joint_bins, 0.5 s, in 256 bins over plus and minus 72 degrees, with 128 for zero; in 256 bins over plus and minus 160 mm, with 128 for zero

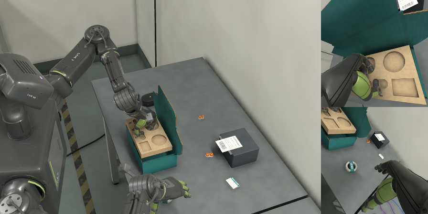R joints 99 49 -98 125 69 -56 43, 425 -84 136, 0 1 -100, 76 65 1, 96, tips 15 -12 123, 21 106 124, 4 106 125, -13 107 122, -28 104 102. L joints 113 58 -118 136 69 -90 119, 371 249 105, -13 -10 -99, -74 -66 16, 11, tips 17 -29 107, 17 -64 108, 6 -45 63, -10 -43 56, -22 -42 51. Torso joints 362. Base. Camera 358 -778 1165, 5 74 -67, 100 -8 0

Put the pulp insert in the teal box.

128 128 128 128 128 128 128 255 128 128 128 128 128 128 128 128 128 128 128 128 128 128 128 127 129 127 128 126 129 128 0 127 133 131 127 123 131 128 128 128 128 128 128 128 128 128 128 128 128 128
